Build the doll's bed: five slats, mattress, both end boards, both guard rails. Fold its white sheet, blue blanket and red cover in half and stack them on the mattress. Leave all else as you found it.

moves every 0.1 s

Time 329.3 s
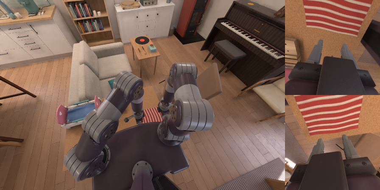C559 R537697325500600500470500595053e536570315 L489697310500600500530500405052e484571302

R501510499 L501510500
R502519500500501501500 L502519500
R504526501 L504526502501501500500
R505530501 L504530502
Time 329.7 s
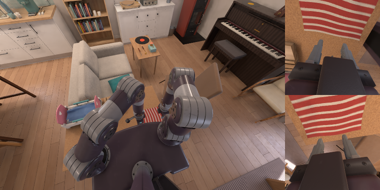C559 R539706325500600500471500596053e537577316 L491706310499600500529500404052e485578303

R505530500501501500500e508529525 L504530502
R504530500 L504530501500501500500
R506531501 L504530502
R502531500 L503530501501501499500
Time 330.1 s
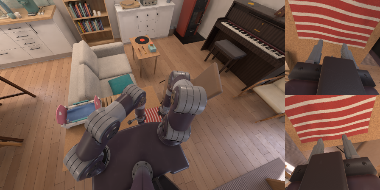C559 R541720325499600500471500596053e540591324 L492720311499600500528500404052e487592303

R501529499 L501529500
R500524498501501500500 L501524500
R499518499 L500518500
R499510499 L500510500
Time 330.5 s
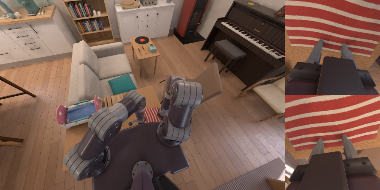C559 R541729325499600501472499596053e541602327 L493729311500600500528500404052e487603303

R500503499 L500503500
L500500499500500500500
L500499499
R499499499
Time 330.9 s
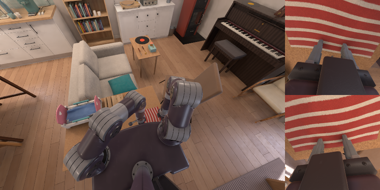C559 R541730325499600501472499596053e541603327 L493730311500600500528500404052e487604303

hold
L499500499
R499500499 L499501499
R500501499
R500502499 L500501499
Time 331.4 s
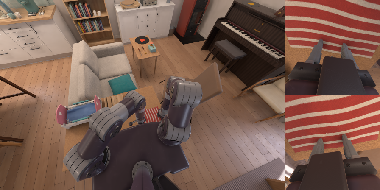C559 R541731325499600501472499596053e541603327 L493731311500600500528500404052e487604303

L500502499
R499502499 L500502499
hold
R499501499
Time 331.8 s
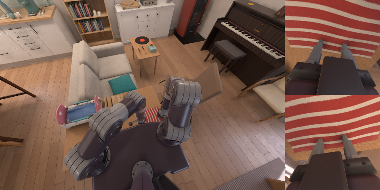C559 R541731326500600501472499596053e541604327 L493731312500600500528501404052e487604304

hold
hold
hold
L500501499
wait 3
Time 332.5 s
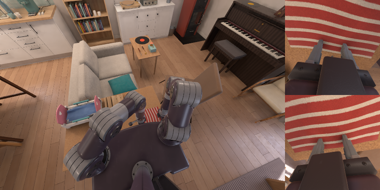C559 R541731326500600501472499596053e541604327 L493731311499600500528500404052e487604304

hold
hold
R499502499
R499501499500500500495 L500501499500500500496
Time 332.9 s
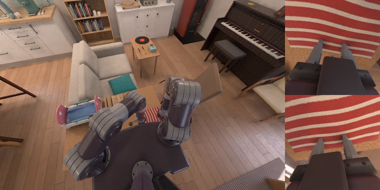C559 R541731326500600501472499596050e541604327 L493731311499600500528501404052e487604304

hold
hold
L499502499500500499497
hold
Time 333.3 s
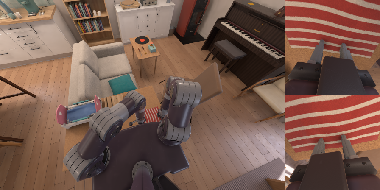C559 R541731326500600501472499596048e541604327 L493731311500600500528500404046e487604304

L499501499
R500501499500500500494 L499501499500500500496
hold
L499502499500500500497
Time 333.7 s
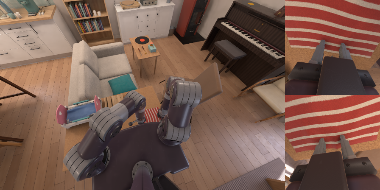C559 R541731326500600501472499596043e541604327 L493731311500600500528500404040e487604304

R499501500500500501497
hold
L499501500
R499501500501500500495 L499501500500500500496
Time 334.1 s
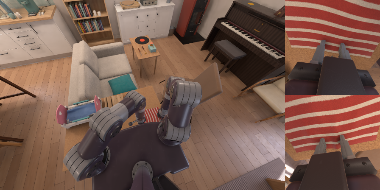C559 R541731326500600501472499596036e541604327 L493731312500600500528500404037e487604304

hold
L499502499
hold
R499501500500500500494 L499502499500500500493
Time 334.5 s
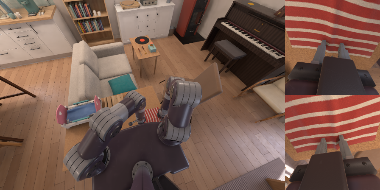C559 R541731325500600501472499596030e541604327 L493731312500600500528500404030e487604304

L499501499
hold
hold
R500501500500500500493 L499502499500500500494
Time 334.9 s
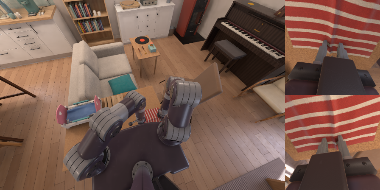C559 R541731325500600501472499596030e540604327 L493731311500600500528500404030e487604304

hold
L499502499500500500497
hold
R499502500500500500494 L499501499500500500495
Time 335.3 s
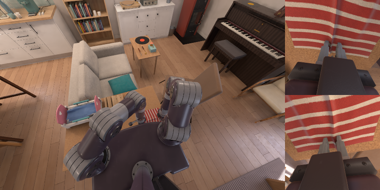C559 R541731326500600501472499596024e541604327 L493731311500600500528500404022e487604304

hold
R500501500 L499502500
hold
R499501499500500500494 L499502499500500500494
hold
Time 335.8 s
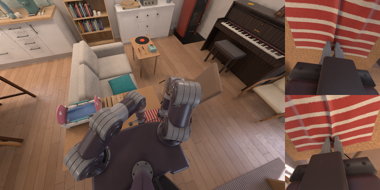C559 R541731326500600501472499596013e541604327 L493731311500600500528500404013e487604304

R500501499500500500497 L499501499
hold
R499501498500500500497 L499501499500500500495
L499502499
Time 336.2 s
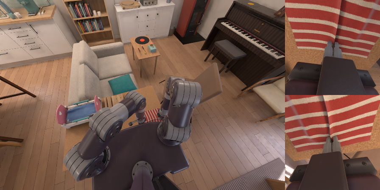C559 R541731326500600501472499596006e541604327 L493731311500600500527500404006e488604304

hold
hold
R500502498500500500495 L499501499500500500495
hold
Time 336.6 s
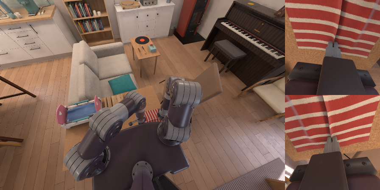C559 R541731326500600501472499596002e541604327 L493731311500600500527500404002e487604304

R500501498
L499502498
hold
hold
hold
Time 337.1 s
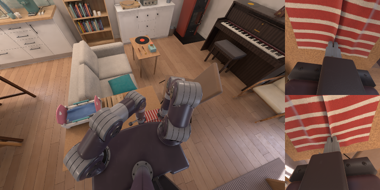C559 R541731326499600501473499596002e541604327 L493731312500600500527500404002e488604304

hold
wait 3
R499497498 L499498498
R499493498 L499493498
R500488499499499499500 L500487499
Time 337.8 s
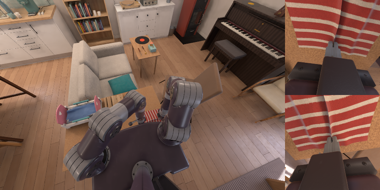C559 R541729325500600501472499596002e541602327 L493729311500600500527500404002e487603303

R500483500 L499484499
R499482499 L499483498500499500500
R499483499 L499483498
R500483499 L499483499
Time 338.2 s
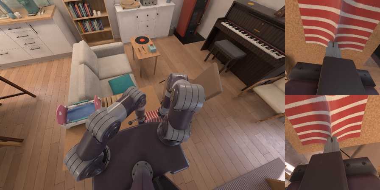C559 R541722325500600500472500596002e540595326 L493722311500600500528500404002e487596303

R500482499 L499482499
R499481499 L499481499
R499480499 L499480498
R499480499 L499481498
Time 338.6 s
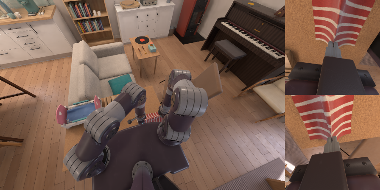C559 R541713325500600500472500596002e540587324 L493713311500600500528500404002e487588303

R499481500 L500482498
R499482500 L499482498
R500482499e501483501 L499482499
R500482499 L499482499500499500500
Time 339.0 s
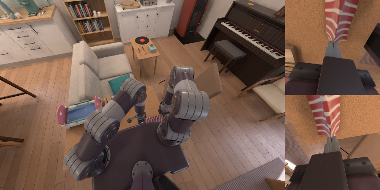C559 R541708326500600500472500596002e540582322 L493708311500600500529500404002e487582303

R499482499500499500500 L500482499
R499482499 L500483499
R499481499 L499482498
R499482499 L499482498
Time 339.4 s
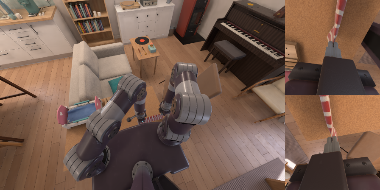C559 R541700326500600501471500596002e539574320 L493700311500600501529501404002e487575303

R499482499 L500483498
R499485499 L500486498
R500490499 L499490499
R500494500 L499494499
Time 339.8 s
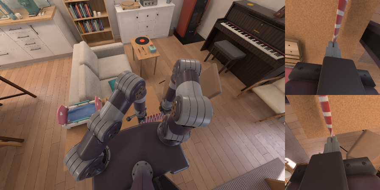C559 R541695326500600500471500596002e539569318 L493695311499600501529501404002e486569301

L499498500499500499500
hold
hold
L500499499
